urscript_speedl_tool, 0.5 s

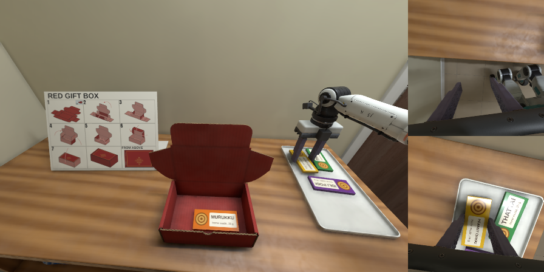R 401 427 451, 0 100 0, 100 0 -3, 55. L -407 280 85, 0 100 0, 99 0 14, 70. Base. Camera 452, 0 57 82, 100 0 0

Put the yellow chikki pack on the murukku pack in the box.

speedl(in_tool([-0.110, -0.042, -0.129, 0.00, 0.01, -0.34]), a=5) # right
rq_move(157) # right
speedl(in_tool([0.000, 0.000, 0.000, 0.00, 0.00, 0.00]), a=5) # left
rq_move(116) # left
set_base([0.000, 0.000, 0.000])
